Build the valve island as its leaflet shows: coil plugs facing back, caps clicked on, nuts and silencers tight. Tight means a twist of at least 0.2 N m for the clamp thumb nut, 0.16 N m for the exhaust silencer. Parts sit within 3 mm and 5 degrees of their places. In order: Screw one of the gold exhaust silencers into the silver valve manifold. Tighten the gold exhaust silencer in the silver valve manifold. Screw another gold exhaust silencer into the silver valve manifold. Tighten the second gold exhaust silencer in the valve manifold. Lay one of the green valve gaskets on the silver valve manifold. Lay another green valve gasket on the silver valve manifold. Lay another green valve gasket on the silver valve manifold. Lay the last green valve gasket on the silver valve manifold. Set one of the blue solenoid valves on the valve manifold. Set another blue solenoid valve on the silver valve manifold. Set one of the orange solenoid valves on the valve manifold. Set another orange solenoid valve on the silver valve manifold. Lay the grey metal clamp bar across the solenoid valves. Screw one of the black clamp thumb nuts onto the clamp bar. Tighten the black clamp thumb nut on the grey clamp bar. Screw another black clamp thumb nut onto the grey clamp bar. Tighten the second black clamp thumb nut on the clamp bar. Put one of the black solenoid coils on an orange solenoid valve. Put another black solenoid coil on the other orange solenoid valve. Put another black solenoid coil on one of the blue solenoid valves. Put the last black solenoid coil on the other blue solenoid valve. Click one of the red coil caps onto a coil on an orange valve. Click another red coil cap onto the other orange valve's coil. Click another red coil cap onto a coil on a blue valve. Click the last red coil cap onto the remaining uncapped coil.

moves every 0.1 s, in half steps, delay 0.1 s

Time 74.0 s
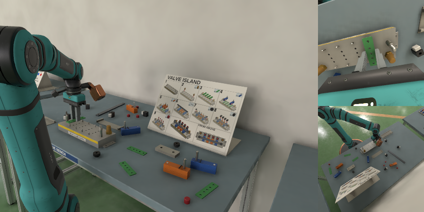C518 R399601503500600500420500560025

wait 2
R500500498
R498504498
R498506498
R498510498
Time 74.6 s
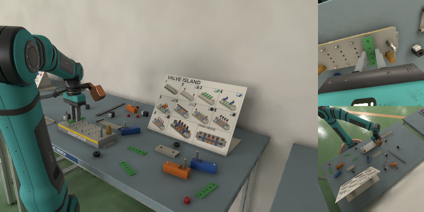C518 R398602503500600500420500560025

R500510498
R500510498
R500510498
R500510500
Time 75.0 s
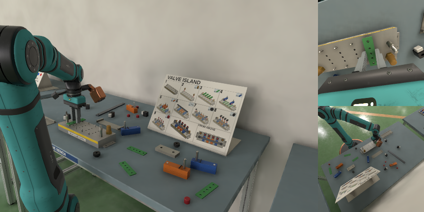C518 R399604503500600500420500560025

R500510500
R498510500
R498510498
R498508498
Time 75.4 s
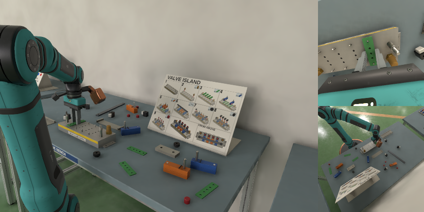C518 R398606503500600500420500560025

R500504498
hold
R500500498
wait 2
R500498498500500500510
R500496498500500500509
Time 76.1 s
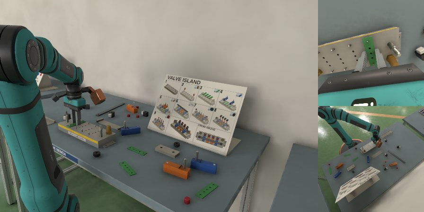C518 R399606503500600500420500560026

R500484498
R500466498500502500500
R513442496500506500500
R529426495500514500500
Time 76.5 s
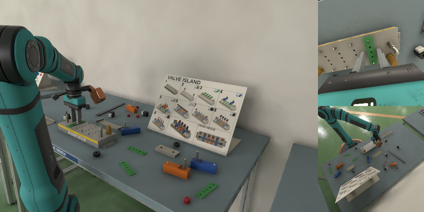C518 R399602503500600500420500560034

R563434487500528500500
R595454481500544500500
R623478472500558500500
R639490462500566498500
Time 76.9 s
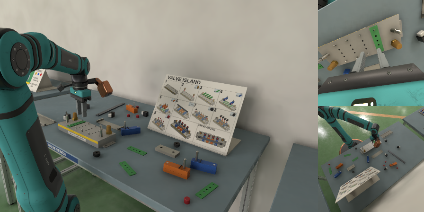C518 R412594501499600500434499575034

R645496451498572498500
R647498443498574498506
R642500435498576498500
R639500428498576498500
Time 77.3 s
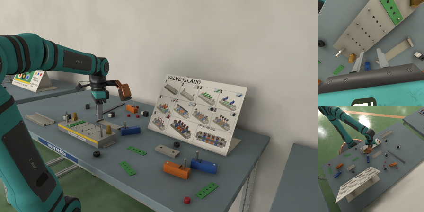C518 R434593493498600500469499595034

R633500419498574498500
R626500413498574498500
R619500406499574496500
R614500401499574496500
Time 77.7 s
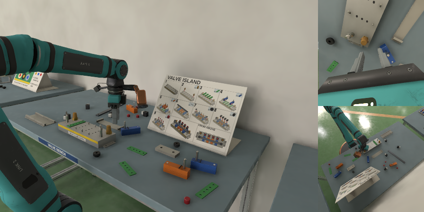C518 R455593480498600501509499600040

R607500395496572497500
R599500394496570497500
R580504407496560497500
R561510424498548498500
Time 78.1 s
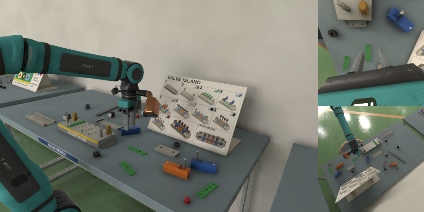C518 R471593464499600501546500589040

R540528448498532498500
R522550469
R511566484
R503568492
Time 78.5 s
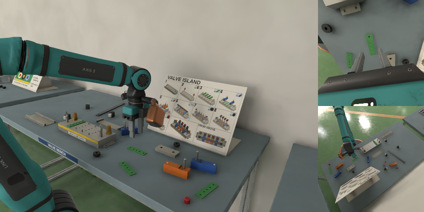C518 R476600457499600501558500581040

R501552496
R498534498
hold
R498506500500502500500
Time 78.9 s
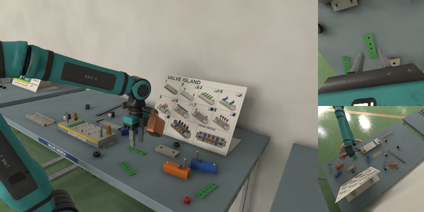C518 R476607457500600500558500581040

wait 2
R500498498500500500500
hold
R500502498
R500510500
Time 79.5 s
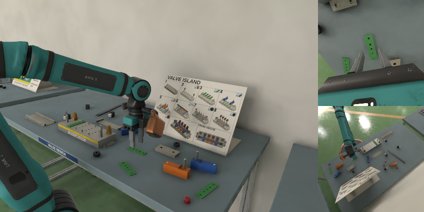C518 R476607457500600500559500581040

R500522500
R500534500
R500538500
R500532498
